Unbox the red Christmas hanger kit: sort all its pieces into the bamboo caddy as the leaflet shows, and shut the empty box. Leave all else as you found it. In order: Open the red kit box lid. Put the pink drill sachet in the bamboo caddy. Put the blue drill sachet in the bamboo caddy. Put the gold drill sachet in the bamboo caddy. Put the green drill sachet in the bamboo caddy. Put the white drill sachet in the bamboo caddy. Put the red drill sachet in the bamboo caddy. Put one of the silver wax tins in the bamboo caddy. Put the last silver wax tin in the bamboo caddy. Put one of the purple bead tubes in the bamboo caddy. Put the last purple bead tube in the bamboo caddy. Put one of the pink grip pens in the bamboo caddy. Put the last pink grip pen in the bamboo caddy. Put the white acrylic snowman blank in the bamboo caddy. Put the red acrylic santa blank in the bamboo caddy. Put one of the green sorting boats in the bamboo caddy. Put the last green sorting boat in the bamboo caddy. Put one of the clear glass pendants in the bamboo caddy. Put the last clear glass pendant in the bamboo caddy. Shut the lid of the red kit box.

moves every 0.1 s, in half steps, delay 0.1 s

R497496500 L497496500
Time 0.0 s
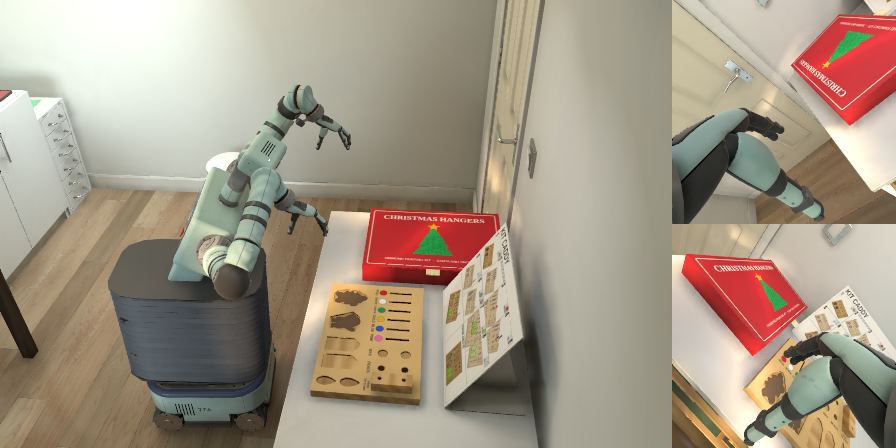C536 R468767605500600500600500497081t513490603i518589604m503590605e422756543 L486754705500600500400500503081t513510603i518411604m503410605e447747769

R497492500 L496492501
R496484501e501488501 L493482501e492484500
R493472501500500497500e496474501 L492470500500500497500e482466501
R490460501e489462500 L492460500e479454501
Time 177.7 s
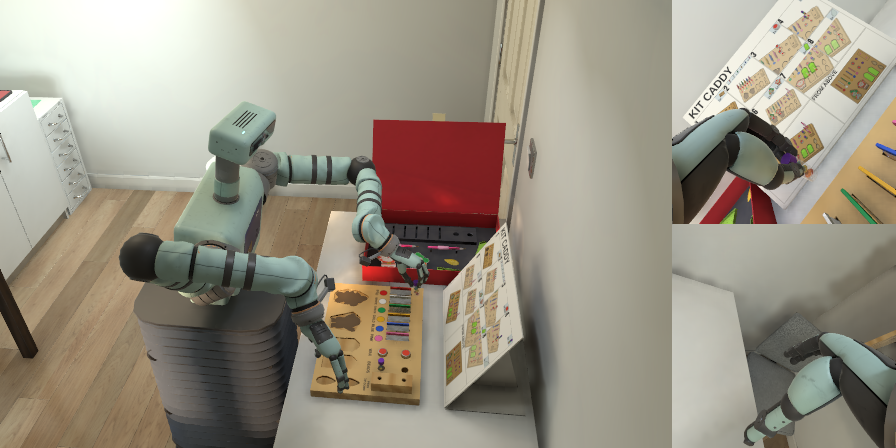C536 R486742457500600500552500415081t513490603i518589604m503590605e399683479 L541785564524597491410525535009t513473604i518453605m504452605e507748654

L471502401499512499500e500504411
L472504399497512500500e494500408
L475504399497510500500
L478508399499510499500
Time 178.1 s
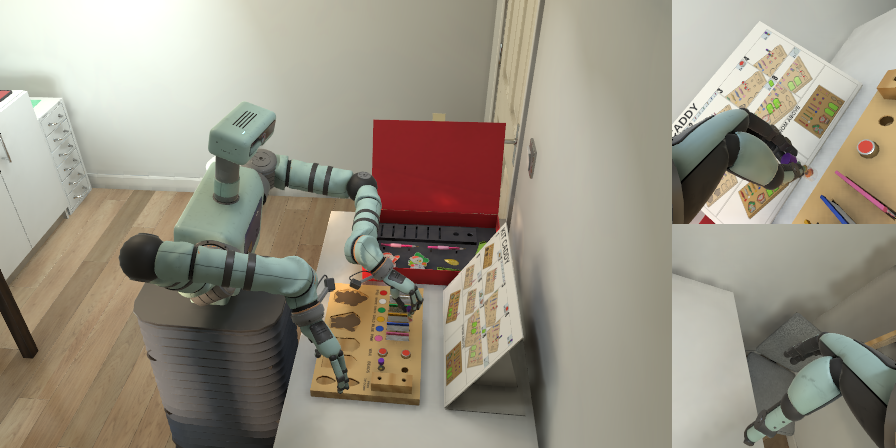C536 R486742457500600500552500415081t513490603i518589604m503590605e399683479 L534787541522597489413525542009t513473604i518453605m504452605e507749634

L480512399499512499500
L483518405499510501500
L487526415497510500500e463504419
L491536448
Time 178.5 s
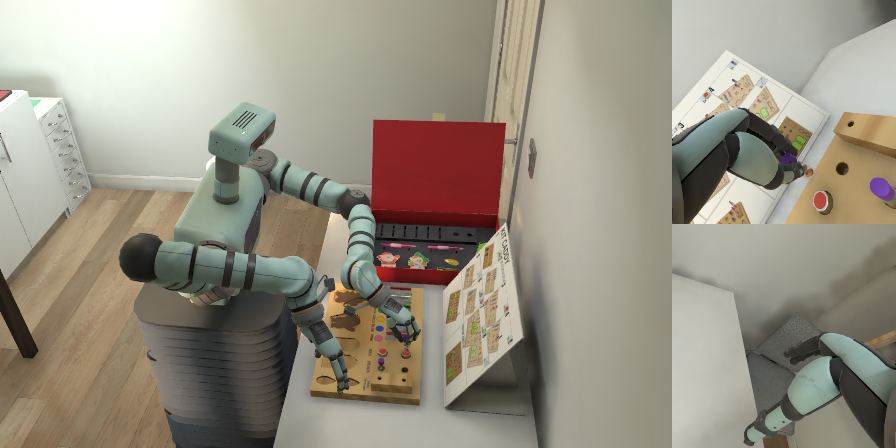C536 R486742457500600500552500415081t513490603i518589604m503590605e399683479 L530791518521597488416524549009t513473604i518453605m504452605e501750613

L496538479
L500524497499502499500
L501506504
hold
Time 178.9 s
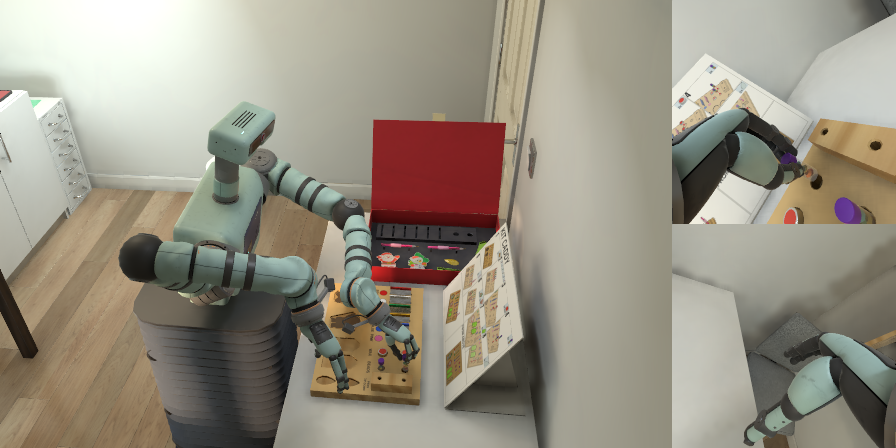C536 R486742457500600500552500415081t513490603i518589604m503590605e399683479 L529798513521597486418525551009t513473604i518453605m504452605e497753606

hold
hold
hold
L499498504
hold
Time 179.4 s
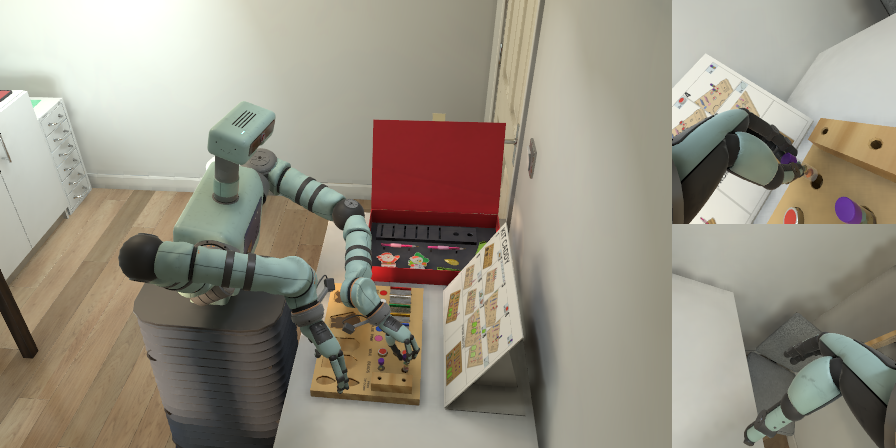C536 R486742457500600500552500415081t513490603i518589604m503590605e399683479 L530798513522597486418526551009t513473604i518453605m504452605e497753606

L499496504
hold
hold
L499498501504500504500
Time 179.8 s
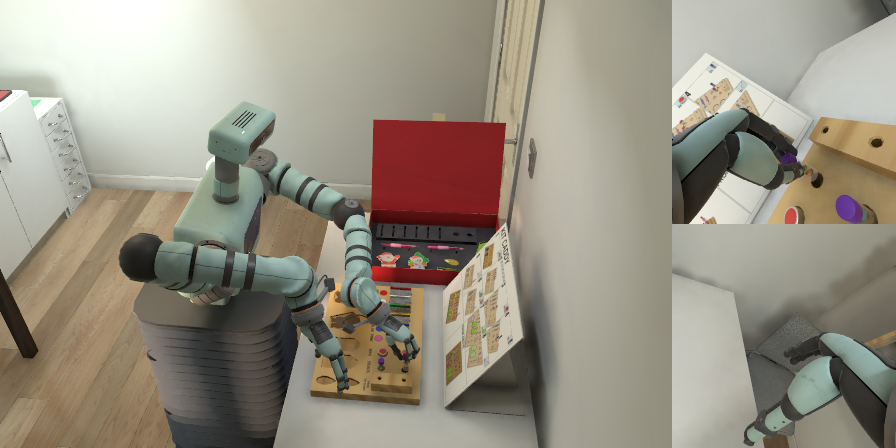C536 R486742457500600500552500415081t513490603i518589604m503590605e399683479 L530798513522597486418526551009t513473604i518453605m504452605e497753606

L500498503508500509500
L500498503506498509500
L497500503503500506500
L497504503
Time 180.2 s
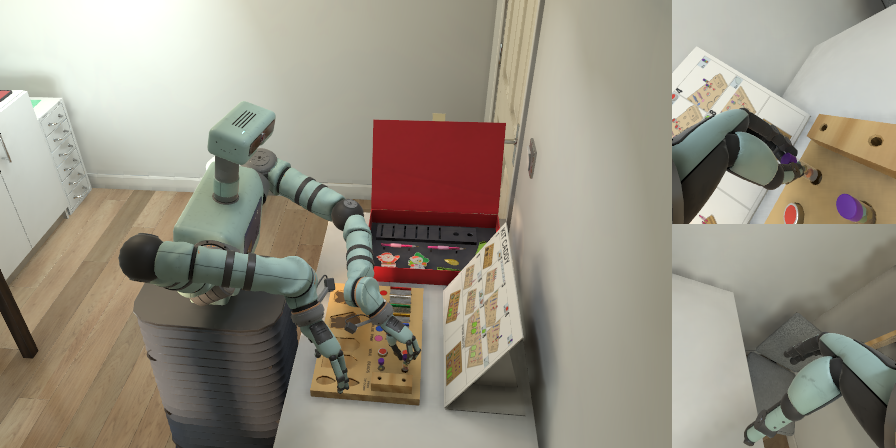C536 R486742457500600500552500415081t513490603i518589604m503590605e399683479 L530799513517598490416520551009t513473604i518453605m504452605e496752605

L497508503
L497510503
L499512501
L499514501
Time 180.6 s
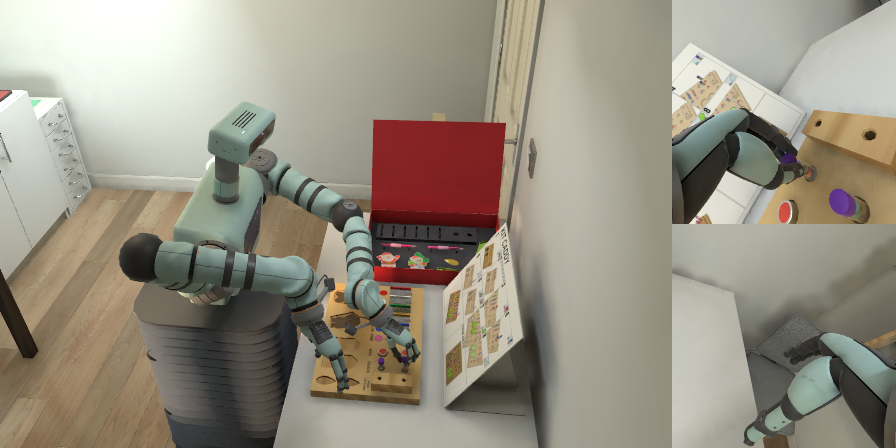C536 R486742457500600500552500415081t513490603i518589604m503590605e399683479 L530802513516598491417518552009t513473604i518453605m504452605e496754604

L497512503
L497506503
hold
hold
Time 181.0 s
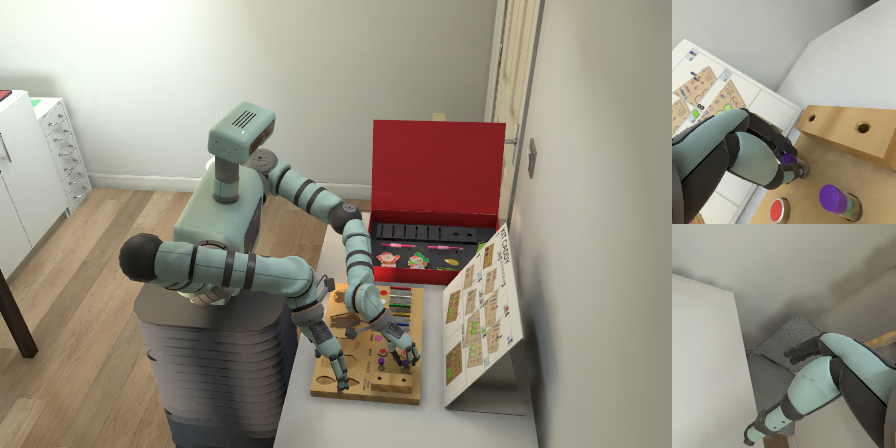C536 R486742457500600500552500415081t513490603i518589604m503590605e399683479 L530804513516598491417518552009t513473604i518453605m504452605e495755604

hold
Lt501495499i500503499m500502499
L499494504t499500500i500501500m500501500
L499492504t500501500i500499500m500499500
L499492501t500501500i500498500m500498500
L499486501t500502500i500497500m500497500
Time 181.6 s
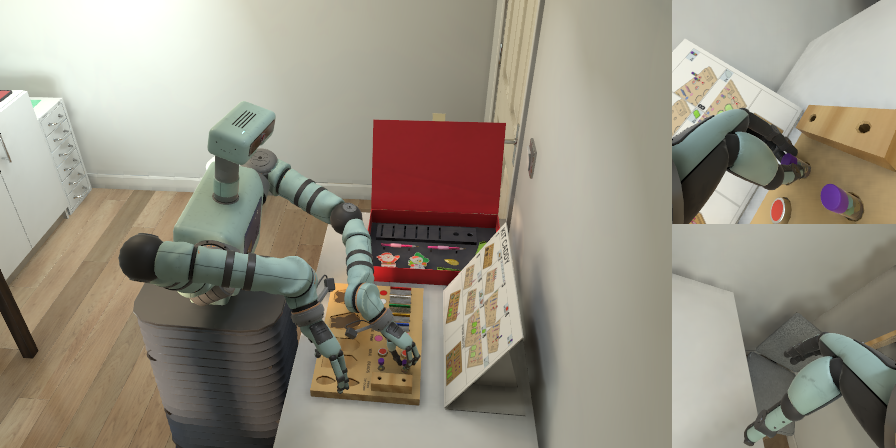C536 R486742457500600500552500415081t513490603i518589604m503590605e399683479 L530804514516598491417518552011t513475605i518452606m504451606e495755604

L497478503t500502500i500497500m500497500
L497464508t500503500i500497500m500497500
L500450517503502500500t500501500i500496500m500497500e517470517
L501450547507510499500t500504500i500493500m500494500
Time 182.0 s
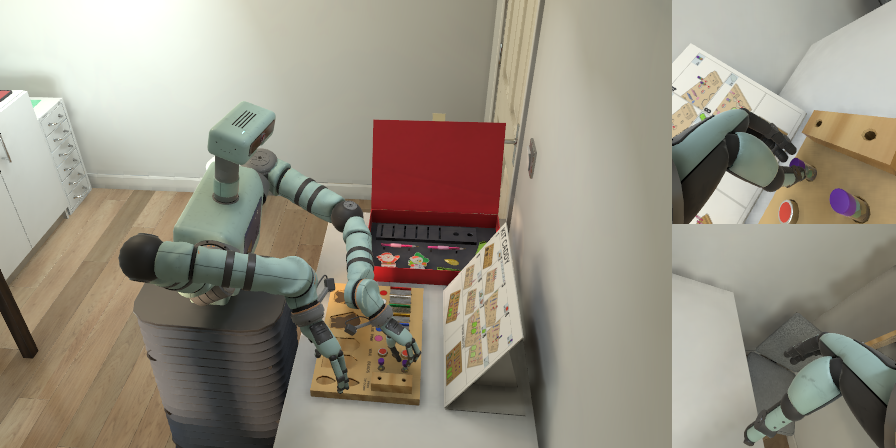C536 R486742457500600500552500415081t513490603i518589604m503590605e399683479 L529801514516598491417518552016t513477605i518449606m504448606e496753605

L502458579509518497500t500502500
L501472599510524496500
L501484608511524497500
L501490608513524496500e524482605
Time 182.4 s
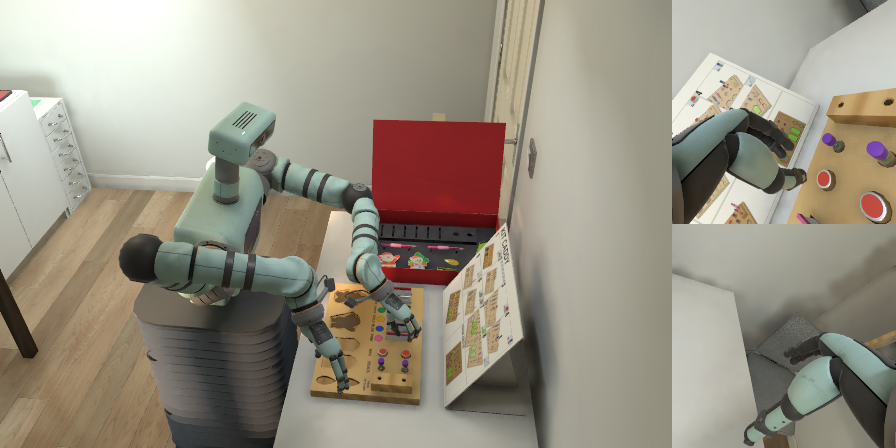C536 R486742457500600500552500415081t513490603i518589604m503590605e399683479 L530791529518598494424517563025t513480605i518442606m503442606e505748621

L501490608513526496500
L501492608513526496500
L501494608511526495500
L501496608511526495500
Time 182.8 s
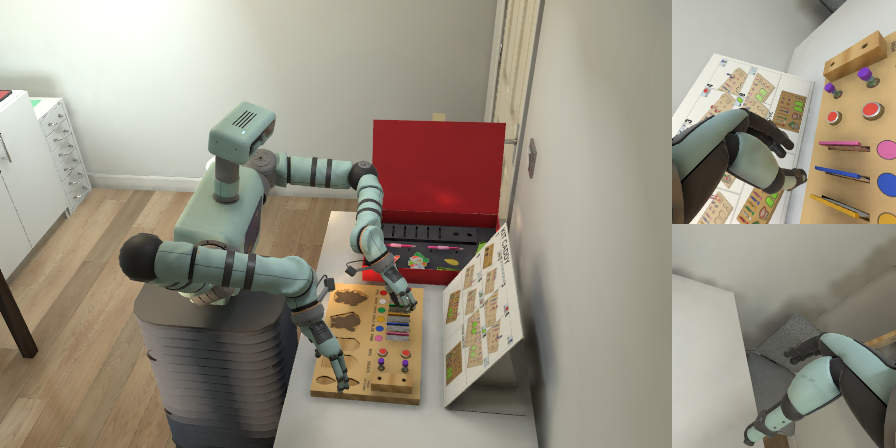C536 R486742457500600500552500415081t513490603i518589604m503590605e399683479 L531789552521598499438514577026t513480605i518442606m503442606e508745646

R497496503500500500500 L502496609513526493500
L501496610511526492500
L500498609510526493500
L501498608509526492500
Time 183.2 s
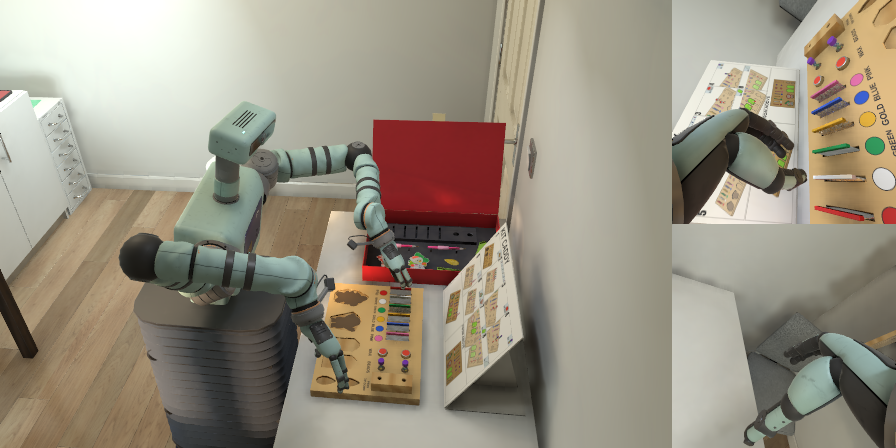C536 R486742457500600500552500415081t513490603i518589604m503590605e399683479 L532789576527596502456510589026t513480605i518442606m503442606e504741670

L502500609509526492500
L501500610509526492500
L500500609507526490500e437462575
L501502608507526490500
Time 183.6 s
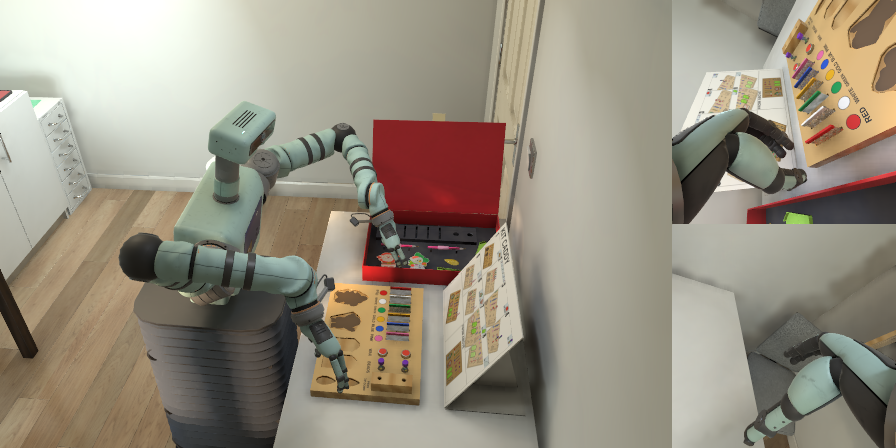C536 R486742457500600500552500415081t513490603i518589604m503590605e399683479 L532789600534594502475507597026t513480605i518442606m503442606e492736691

L502502609506526489500
L502504609506526489500
L501508608506526489500
L501510605504526487500
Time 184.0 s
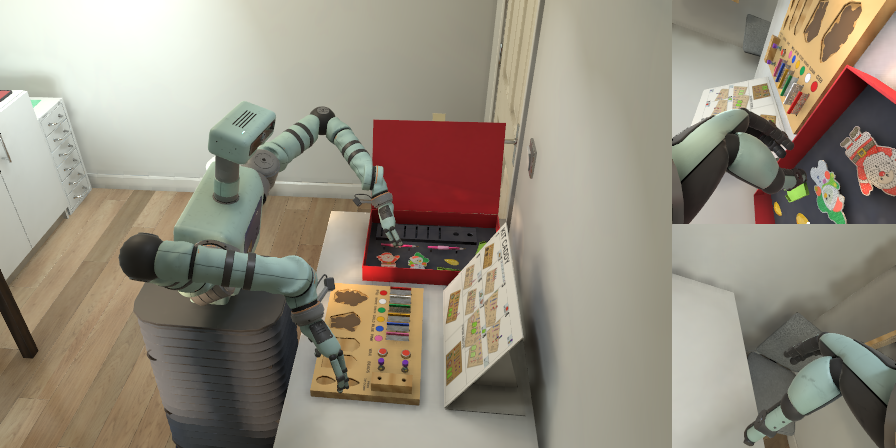C536 R486742457500600500552500415081t513490603i518589604m503590605e399683479 L533789621541591499493504600026t513480605i518442606m503442606e476728705

L501510596504526487500
L500520569503518492500
L498528538501510496500
L498518516
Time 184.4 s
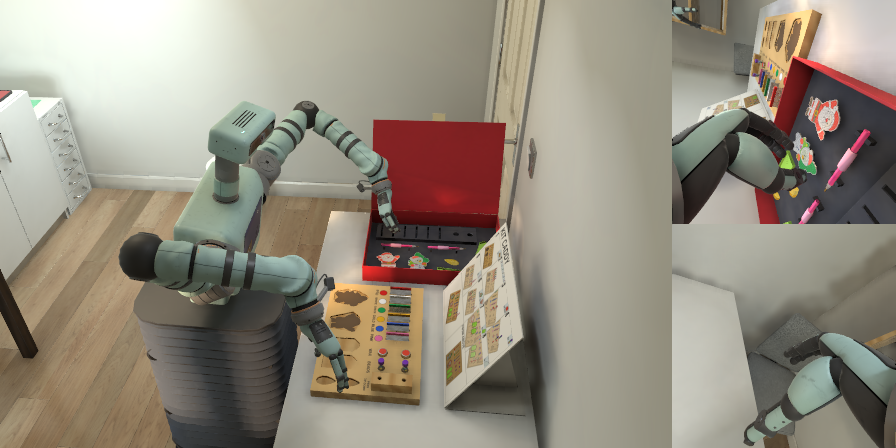C536 R486742458500600500552500415081t513490603i518589604m503590605e399683479 L534793644549587493513501599026t513480605i518442606m503442606e465728711

L500504503
hold
hold
hold
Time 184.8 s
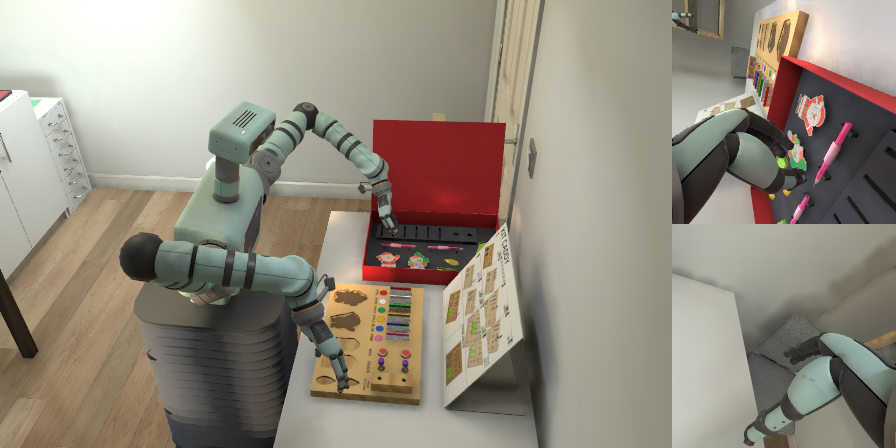C536 R486742457500600500552500415081t513490603i518589604m503590605e399683479 L534796646549587492515500599026t513480605i518442606m503442606e464729712

hold
L497498497
hold
hold
hold
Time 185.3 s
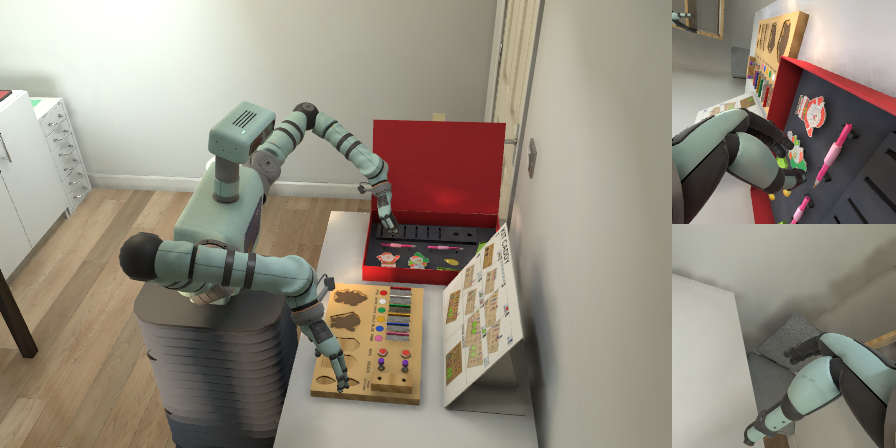C536 R486742458500600500552500415081t513490603i518589604m503590605e399683479 L534796645549587492515500599026t513480605i518442606m503442606e465729712

L500518497
L501538496501502499500
L500548497
L500548500
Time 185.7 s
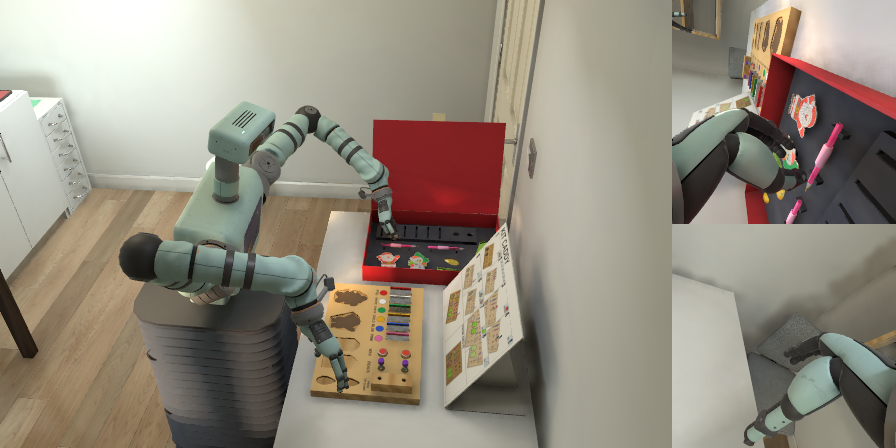C536 R486742457500600500552500415081t513490603i518589604m503590605e399683479 L534801645549587492515500599026t513480605i518442606m503442606e466731711

L497546500
L497538500
L497520500
L499504501
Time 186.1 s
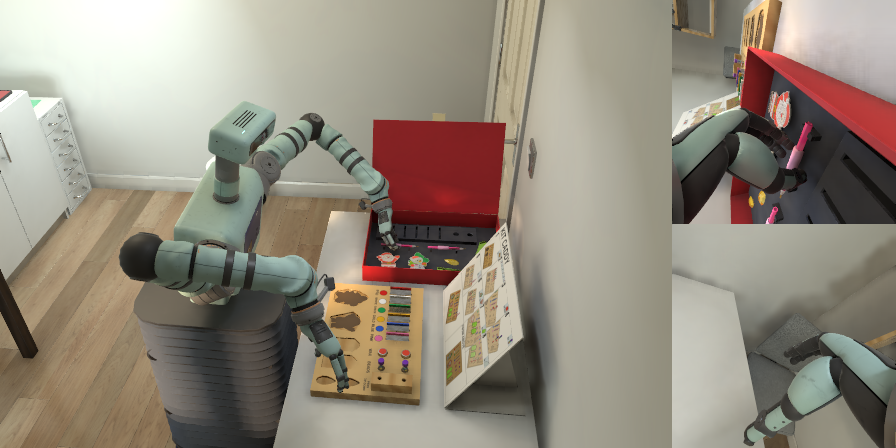C536 R486742458500600500552500415081t513490603i518589604m503590605e399683479 L534812644549587492515500599026t513480605i518442606m503442606e469738710

Le507494496
Lt500496500i500504500m500504500
Lt500493500i500506500m500506500
Li500506500m500506500
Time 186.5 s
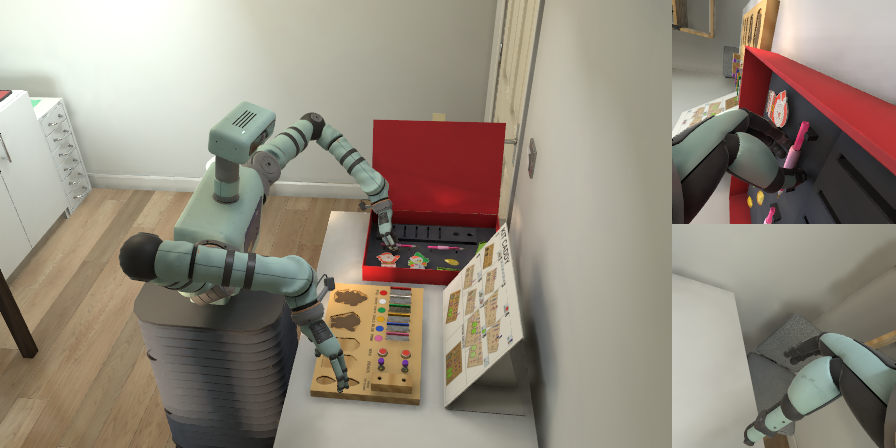C536 R486742457500600500552500415081t513490603i518589604m503590605e399683479 L535812644550587492515500599022t513478605i518444606m504444606e469737710

Lt500494500i500506500m500506500
Lt500495500i500506500m500506500
Lt500495500i500506500m500506500
Lt500498499i499502499m500502499
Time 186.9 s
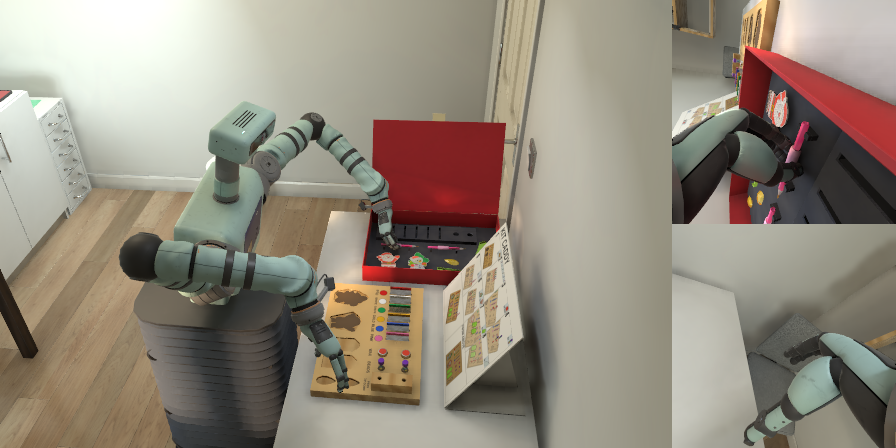C536 R486742458500600500552500415081t513490603i518589604m503590605e399683479 L535812644550587492515500599009t513472605i518450606m503450606e469737710

Lt500494498i499504498m500502498
Lt500492497i499505498m500503498
Lt501491497i500506498
Lt501492498
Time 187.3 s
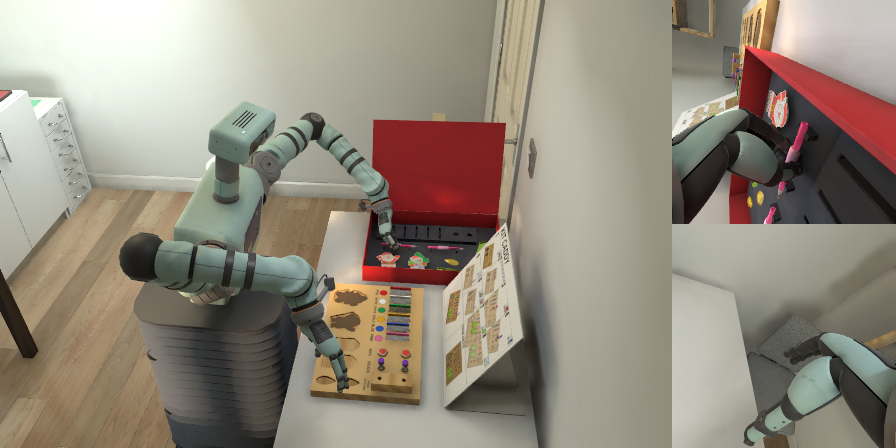C536 R486742457500600500552500415081t513490603i518589604m503590605e399683479 L535812645550587493515500599008t513471605i518451606m503451606e469737710

hold
hold
L497474500
L499446499
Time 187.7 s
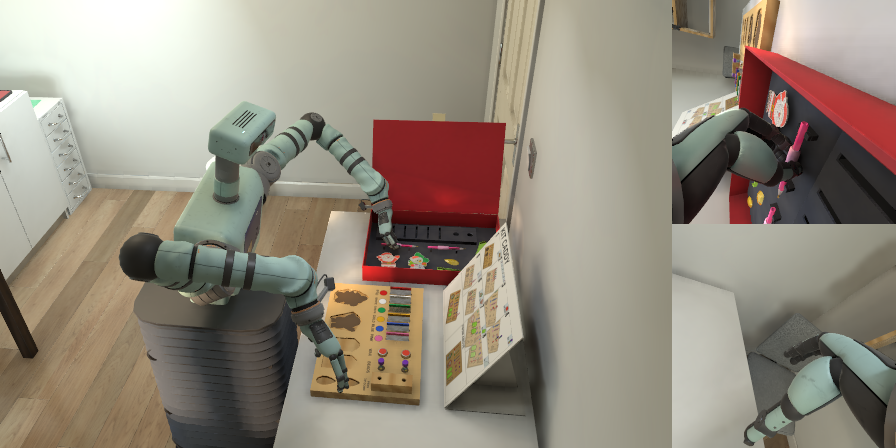C536 R486742457500600500552500415081t513490603i518589604m503590605e399683479 L535812644550587493515500599008t513471605i518451606m503451606e469737710

L497422491500498503500
L496408482500496506500
L492418455501490513500
L490440426502484523500
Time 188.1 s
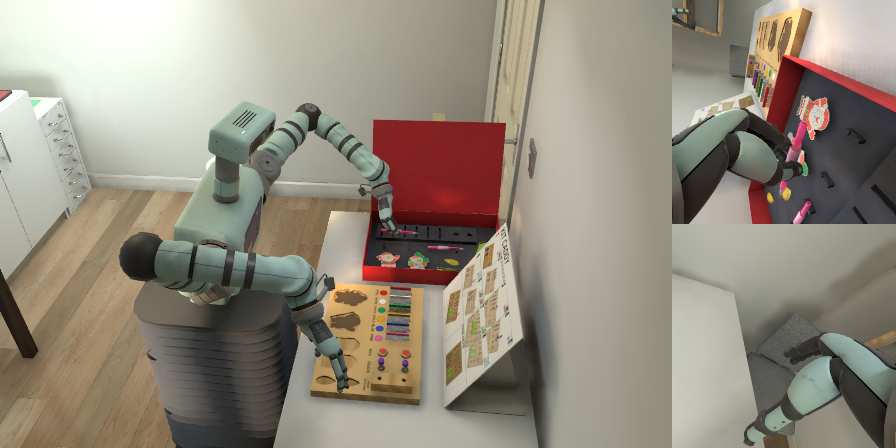C536 R486742458500600500552500415081t513490603i518589604m503590605e399683479 L534794641547588494513500599008t513471605i518451605m503451606e467729711

L490460409501482530500
L489472402499480531500
L487478404498480530500e569496447
L486480405497480531500e566492442
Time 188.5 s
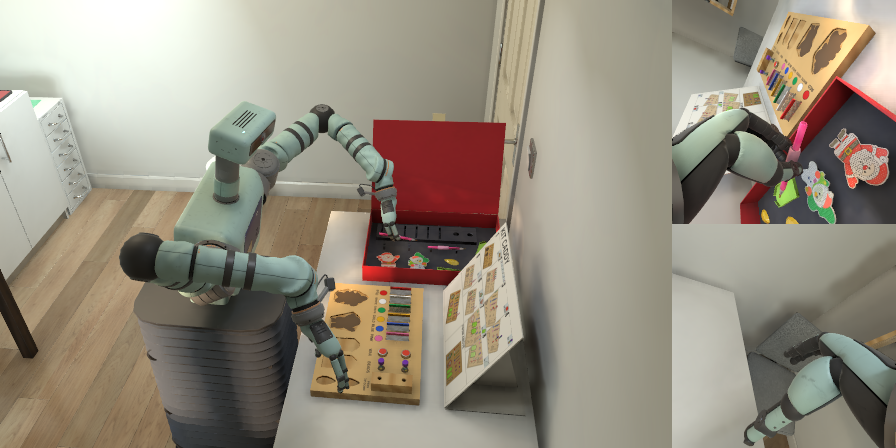C536 R486742457500600500552500415081t513490603i518589604m503590605e399683479 L531787621527596501499500600008t513471605i518451605m503451606e478727703

L486482405497478531500e563494436
L486482405495478530500e559496432
L486486405492480530500e555498427
L487486406492480530500
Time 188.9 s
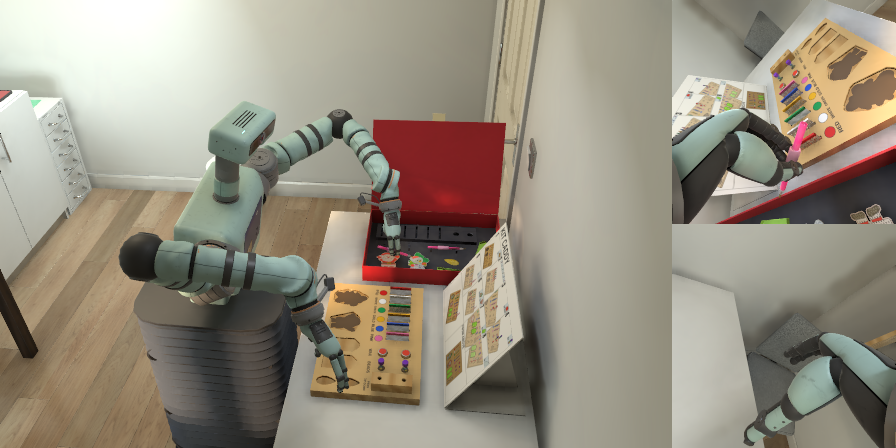C536 R486742457500600500552500415081t513490603i518589604m503590605e399683479 L528784600503600501483500598008t513471605i518451605m503451606e492725689

L487486406492480530500
L486488408491480528500
L487488409488478528500
L487488409487478527500
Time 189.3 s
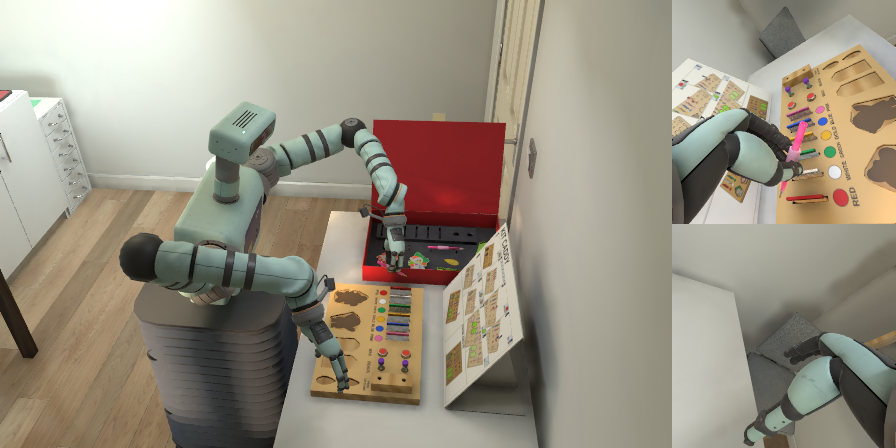C536 R486742457500600500552500415081t513490603i518589604m503590605e399683479 L525781578481598494468499595008t513471605i518451605m503451606e502725673

L487490409487480527500
L487490409485480525500
L487490409483478525500e515512432
L486492411483478525500e511512434
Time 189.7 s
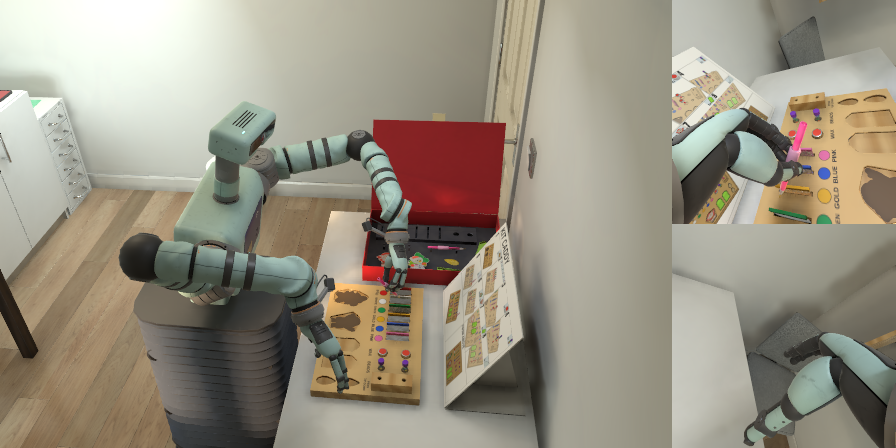C536 R486742457500600500552500415081t513490603i518589604m503590605e399683479 L522779557463591481453499588008t513471605i518451605m503451606e507727658

L486492411483480525500e508518436
L486494411481480524500
L486496411480478522500
L487494412477478522500
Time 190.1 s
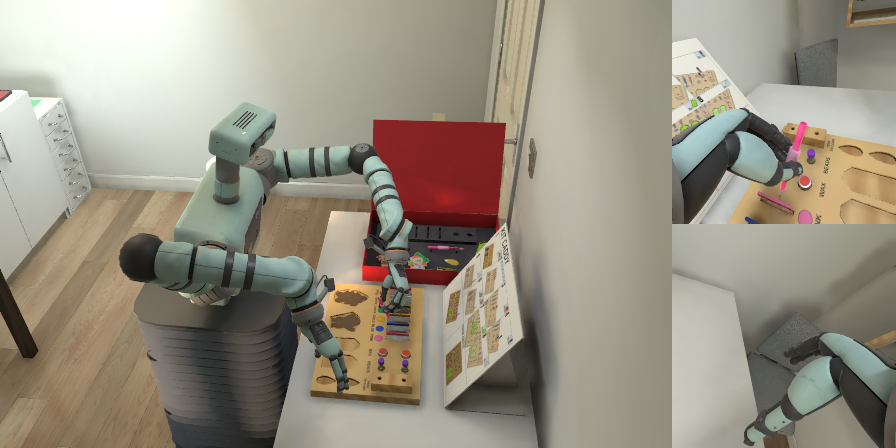C536 R486742457500600500552500415081t513490603i518589604m503590605e399683479 L518778536450579464440499580008t513471605i518451605m503451606e509730643

L486496411477478522500
L486500411478478521500
L487504412477478519500
L489510416477480519500
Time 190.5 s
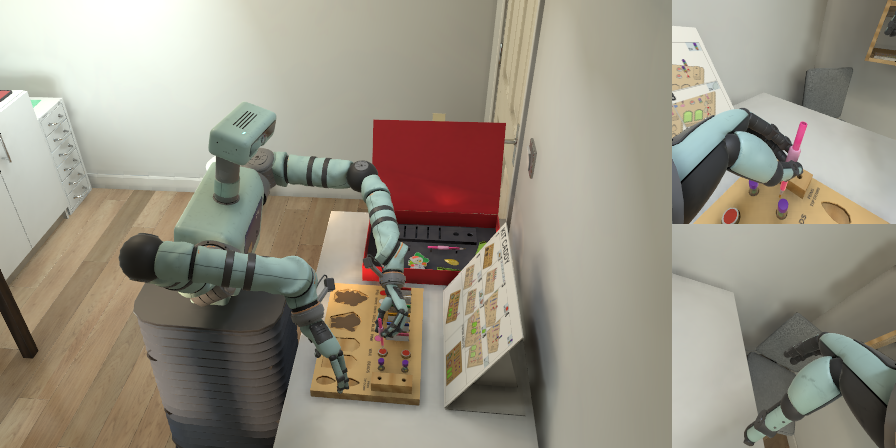C536 R486742457500600500552500415081t513490603i518589604m503590605e399683479 L515778514445562444428499570008t513471605i518451605m503451606e507735628

L492522443484484512500
L496530473491490506500
L499520493
L499504501497498500500
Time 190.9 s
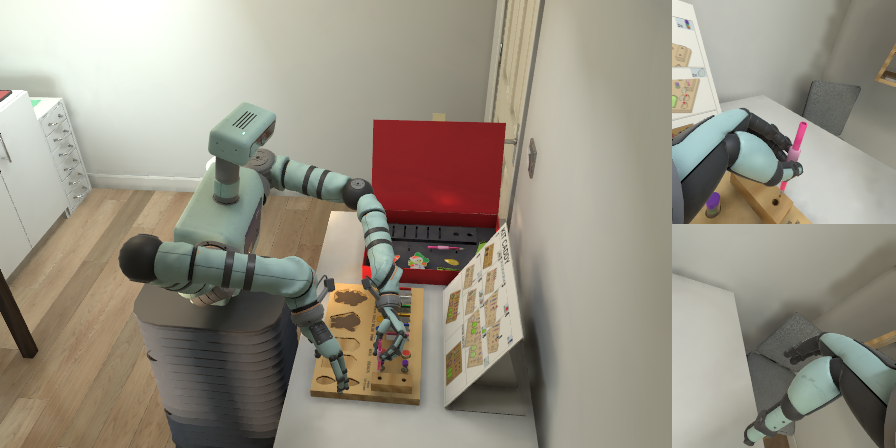C536 R486742457500600500552500415081t513490603i518589604m503590605e399683479 L513783502446552434422499563008t513471605i518451605m503451606e504743617

hold
hold
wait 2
L499496504
hold
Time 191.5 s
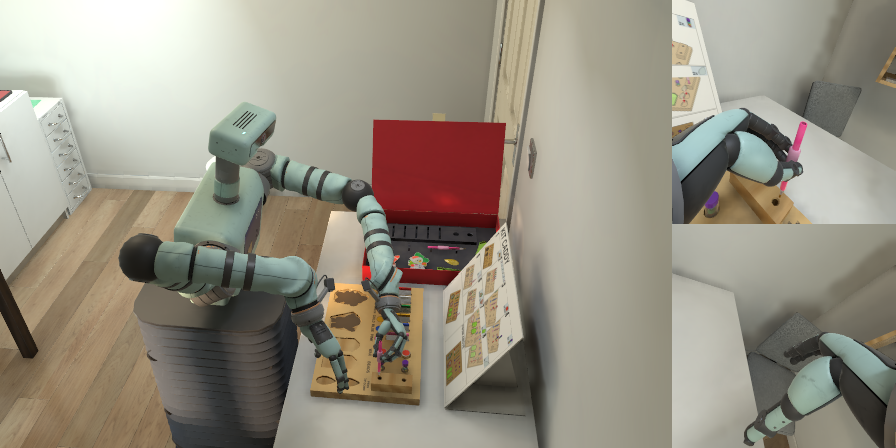C536 R486742457500600500552500415081t513490603i518589604m503590605e399683479 L514783502446551433422499562008t513471605i518451605m503451606e504744616

L499496504
hold
hold
hold
L494502503504500496500
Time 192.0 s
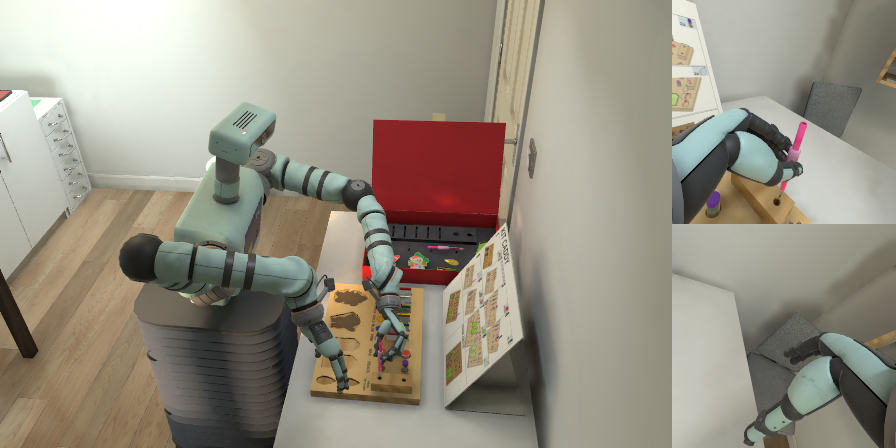C536 R486742457500600500552500415081t513490603i518589604m503590605e399683479 L514783503446551433422499562008t513471605i518451605m503451606e504744617

L493506504507500493500
L494506503
L496508501
L497510503
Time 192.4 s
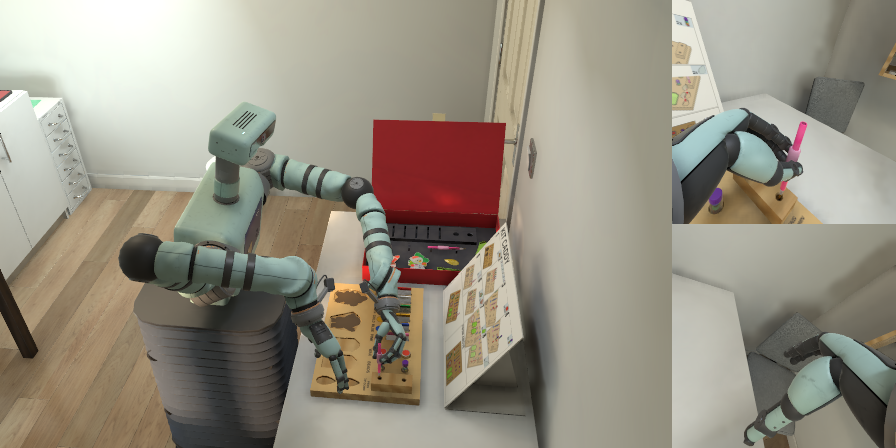C536 R486742457500600500552500415081t513490603i518589604m503590605e399683479 L513786503448555435422500562008t513471605i518451605m503451606e504741615

L499514504
L497522503
L496526501
L497518503
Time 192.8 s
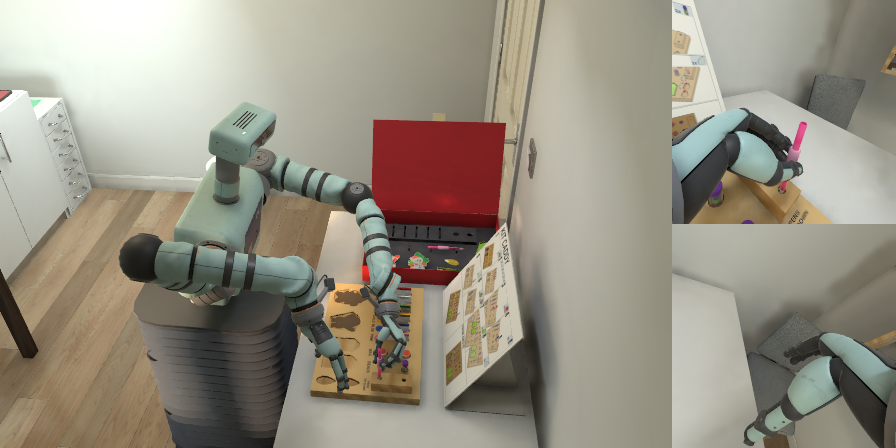C536 R486742457500600500552500415081t513490603i518589604m503590605e399683479 L513790503447555435422500562008t513471605i518451605m503451606e503746615

hold
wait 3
Lt500494498i499504499
L499494504t500498500i500501500m500501500
Lt500501500i500499500m500499500
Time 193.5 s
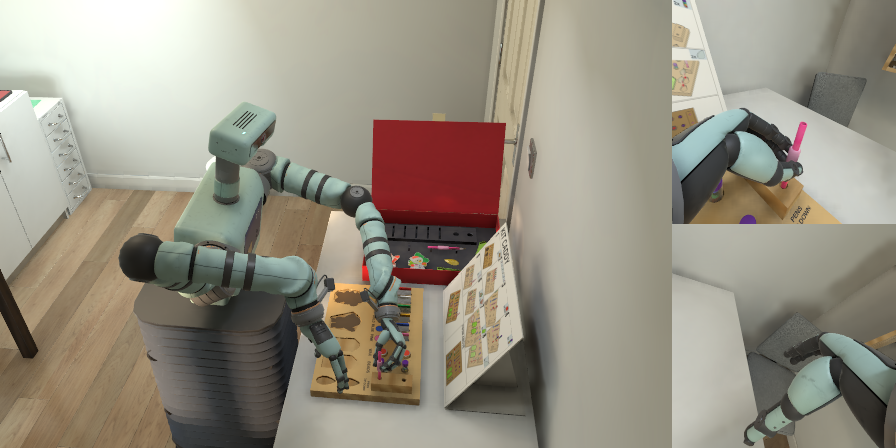C536 R486742457500600500552500415081t513490603i518589604m503590605e399683479 L514792503448555435422500562008t513471605i518451605m503451606e503748615

L498492507t500501500i500499500m500499500
L503490511t500502500i500498500m500498500
L507486516t500502500i500497500m500497500
L511480520t500503500i500496500m500496500
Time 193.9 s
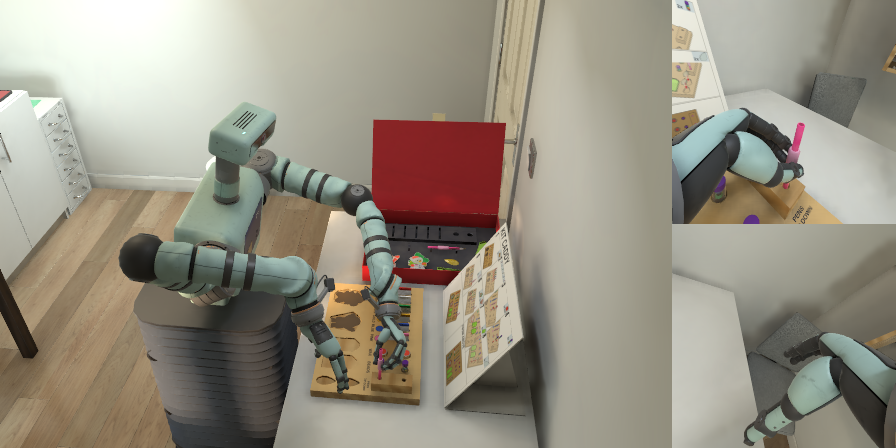C536 R486742457500600500552500415081t513490603i518589604m503590605e399683479 L514791504448555435422500562011t513473605i518450606m503449606e503748616

L515472524e508484520
L508460520501500499500e508470514
L504446516503502497500m500499499e507462513
L511438534507508493500t500504499i500496499m500496499
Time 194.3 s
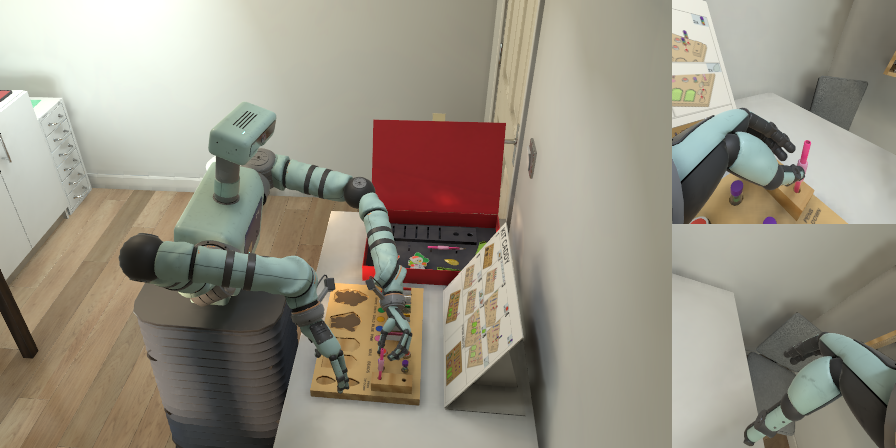C536 R486742457500600500552500415081t513490603i518589604m503590605e399683479 L518786508448555435422500562018t513476605i518446606m503446606e505743620

L522436560513514487500
L530454583517518483500
L537476595519522482500t500502500i500498500
L539488601519524479500
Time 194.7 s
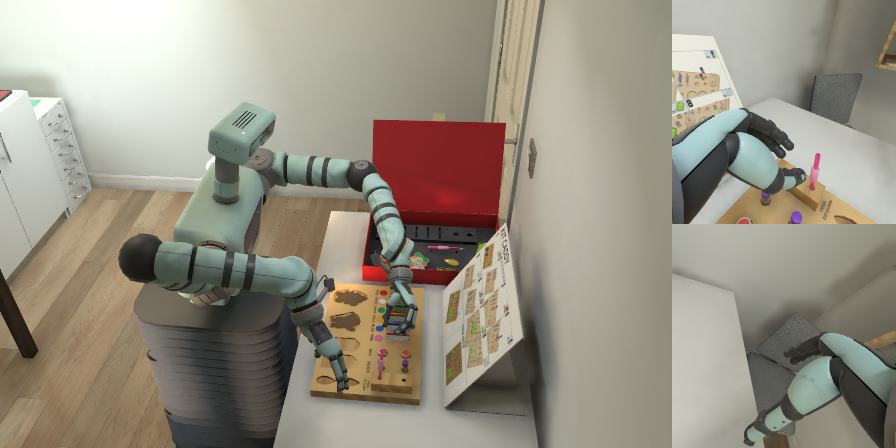C536 R486742457500600500552500415081t513490603i518589604m503590605e399683479 L522775520448565445428500569025t512479604i518442605m503442605e508735631

L539494601520524478500e503496555
L538496600519524476500e501492552
L538498600517522478500e499496551
L537502601517522478500e496498551
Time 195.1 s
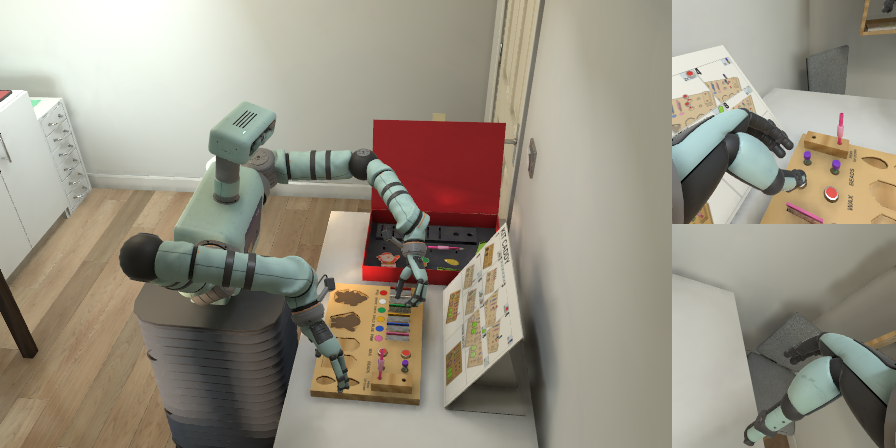C536 R486742457500600500552500415081t513490603i518589604m503590605e399683479 L532774542453580464441501581026t512480604i518441605m503442605e509734644

L537504601517524475500e495500547
L537506601516524473500e494500545
L537508601513522473500e492502547
L538508600512522475500e489504546
